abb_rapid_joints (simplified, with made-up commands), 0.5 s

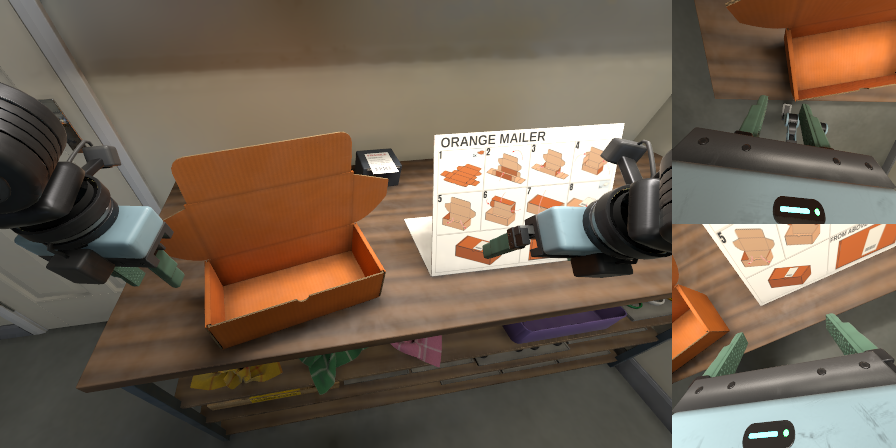R joints 150 65 -113 136 77 -76 72, 453 -272 1025, 48 -1 -87, -1 -100 1, 110. L joints 132 63 -88 134 96 -93 71, 391 252 1024, 17 -1 -98, 0 -100 0, 45. Torso joints 409. Base. Camera 194 4 1319, 72 2 -69, 4 -100 0
T_ROB_R: MoveAbsJ [150.0,65.2,-113.4,135.7,77.2,-75.7,72.1], v10, fine, tool0;
T_ROB_R: g_MoveTo 110.0;
T_ROB_L: MoveAbsJ [131.9,62.6,-88.5,134.0,96.4,-92.6,71.5], v10, fine, tool0;
T_ROB_L: g_MoveTo 44.6;
Set_torso [408.9];
Set_base [0.0,0.0,0.0];

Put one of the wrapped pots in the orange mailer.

T_ROB_R: MoveAbsJ [149.9,65.1,-113.5,135.6,77.1,-75.7,72.1], v150, fine, tool0;
T_ROB_L: MoveAbsJ [131.9,62.5,-88.5,133.9,96.4,-92.6,71.4], v150, fine, tool0;
Set_base [14.2,-78.9,2.0];
